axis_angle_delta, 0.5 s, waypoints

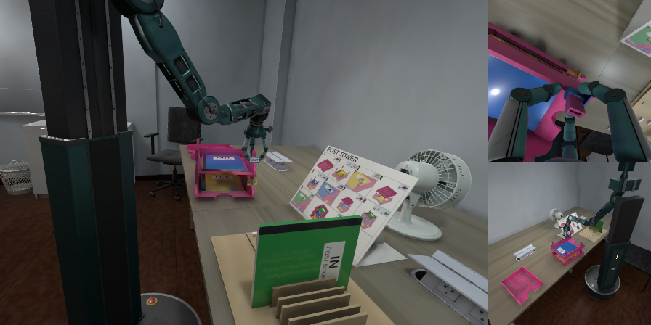R 266 470 933, 2 0 -100, 49 -87 1, 34, tips 0 -25 152, 22 13 153, -22 12 152. Base. Camera 584 -561 1211, -32 91 -27, 94 35 7

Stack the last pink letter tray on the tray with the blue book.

position: 0.0 0.0 2.4; gripper: 4.0; thumb: 0.0 -0.4 0.0; index: 0.3 0.1 0.0; middle: -0.3 0.2 0.0
base: 0.0 0.0 0.0
